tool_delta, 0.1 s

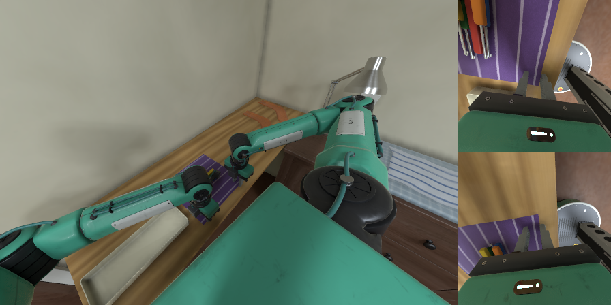R 38 560 380, 0 100 1, 77 1 -64, 23. L -86 558 233, 0 100 0, 77 0 -63, 26. Base. Head -43 45. Camera 1395, 0 71 71, 100 0 0

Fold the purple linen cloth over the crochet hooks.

R500500507500500500500 L499501506500500500500 B500500500 E501500
